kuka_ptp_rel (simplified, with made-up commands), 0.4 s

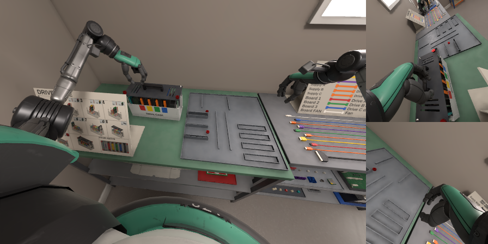R joints 52 38 -28 83 49 -79 3, 610 -275 236, 0 -1 -100, 96 27 -1, 28, tips 15 25 124, 24 68 125, 7 68 125, -10 40 66, -21 39 60. L joints 51 48 -17 68 81 -97 -60, 530 387 245, 0 2 -100, -45 89 1, 25, tips 16 -27 124, 24 -67 125, 6 -67 125, -10 -41 64, -21 -40 58. Torso joints 367. Base. Head 17 49. Camera 86 22 571, 61 19 -77, 28 -96 -1

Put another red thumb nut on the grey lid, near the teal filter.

R: PTP_REL {A1 0.01, A2 -0.01, A3 0.01, A4 -0.11, A5 0.03, A6 0.04, A7 -0.07}
L: PTP_REL {A1 -2.64, A2 -5.34, A3 -3.08, A4 13.25, A5 -6.71, A6 6.65, A7 19.98}
L: GRIP(25.8)
L: SET_ring({ring_x 0.0, ring_y 1.0, ring_z 0.6})
L: SET_little({little_x -0.1, little_y 0.1, little_z 1.0})
